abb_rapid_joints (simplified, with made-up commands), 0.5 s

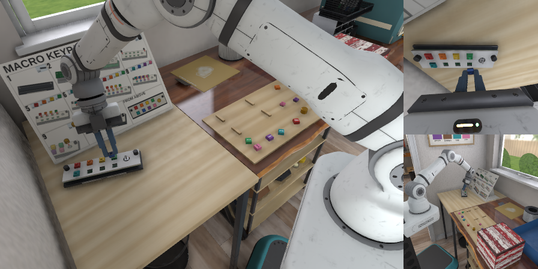R joints -3 57 72 16 70 34, 661 94 75, -30 24 -92, -63 -78 0, 14. Torso joints 483. Base. Camera 202 366 577, 37 -61 -70, -87 -49 -4
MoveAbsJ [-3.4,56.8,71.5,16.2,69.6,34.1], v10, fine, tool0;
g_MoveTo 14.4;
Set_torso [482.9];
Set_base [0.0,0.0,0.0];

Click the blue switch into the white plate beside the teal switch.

MoveAbsJ [-7.0,64.1,58.4,18.7,72.8,43.6], v150, fine, tool0;
g_MoveTo 0.0;
Set_base [0.1,0.0,0.0];
